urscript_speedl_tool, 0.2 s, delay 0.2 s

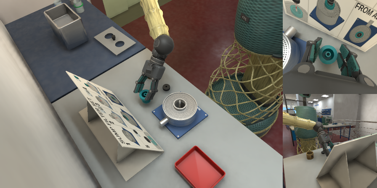R -78 796 625, -44 75 -48, -73 1 68, 57. Camera 875, -9 79 61, 99 11 0

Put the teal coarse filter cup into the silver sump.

speedl(in_tool([0.083, -0.125, -0.146, 0.11, 0.00, -0.12]), a=5)
rq_move(148)
